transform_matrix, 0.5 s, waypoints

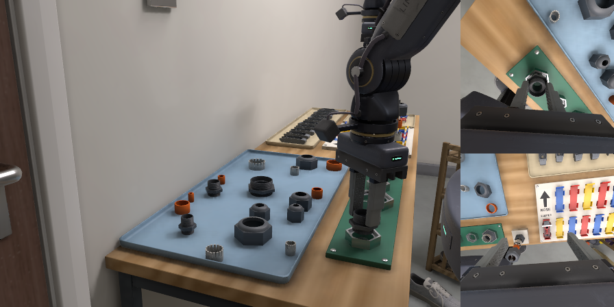R 372 -403 1056, 1 0 -100, 0 -100 0, 110. L 301 152 882, 1 0 -100, 71 -71 1, 31. Base. Camera 240 806 1164, 39 -88 -28, -91 -41 -1
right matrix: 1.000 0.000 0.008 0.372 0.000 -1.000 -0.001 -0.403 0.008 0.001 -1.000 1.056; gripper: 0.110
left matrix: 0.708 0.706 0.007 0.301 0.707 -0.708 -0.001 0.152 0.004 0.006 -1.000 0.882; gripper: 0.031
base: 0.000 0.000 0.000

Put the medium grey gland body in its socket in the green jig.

left matrix: 0.707 0.707 0.011 0.300 0.707 -0.707 -0.004 0.151 0.005 0.011 -1.000 0.864; gripper: 0.023
